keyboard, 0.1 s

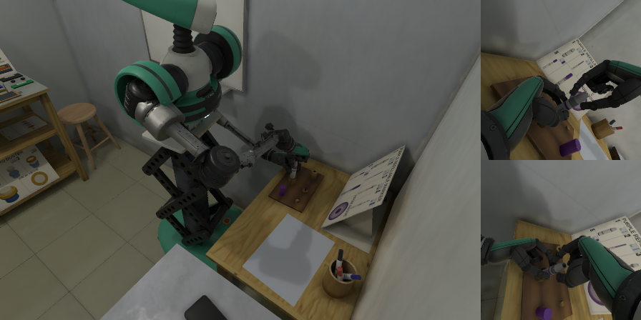R 247 786 884, 6 100 3, 90 -7 44, 9, tips 5 28 124, 27 58 126, 6 45 69, -10 42 62, -22 41 56. L 248 833 888, 25 0 -97, -97 -1 -25, 15, tips 14 -29 125, 24 -58 126, 6 -59 125, -10 -43 56, -22 -42 51. Base. Camera 916, 1 66 75, 100 -1 0

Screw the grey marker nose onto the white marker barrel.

R> x9 thumb 3 2 0 index -2 -3 0 L> x15
